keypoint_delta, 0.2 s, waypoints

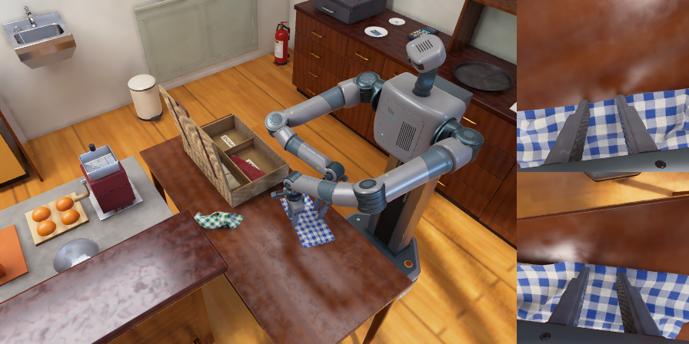R 257 1383 1089, -16 99 -5, 33 1 -95, 39. L 137 1385 1049, 3 100 1, -33 0 94, 39. Base. Camera 1403, -1 71 70, 100 1 0

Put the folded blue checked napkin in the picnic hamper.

R499501500 L500502500 B500500500
